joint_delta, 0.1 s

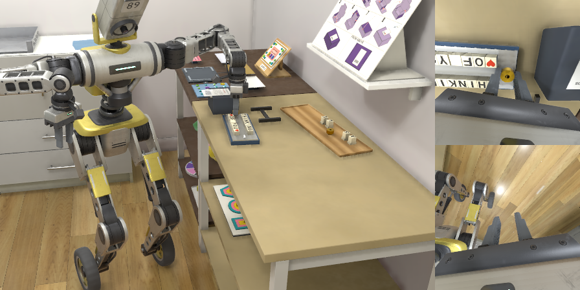R joints 113 77 -101 136 -74 100 -148, 270 -283 102, -12 -6 -99, 47 -88 0, 30. L joints 84 116 -86 138 -89 87 77, 209 409 42, -1 0 -100, -82 57 0, 27. Torso joints 300. Base. Camera 1723 -636 792, -76 48 -44, 53 85 1

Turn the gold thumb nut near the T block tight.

R502499502499503502500500 L496499507499502499240485 T499 B500500500
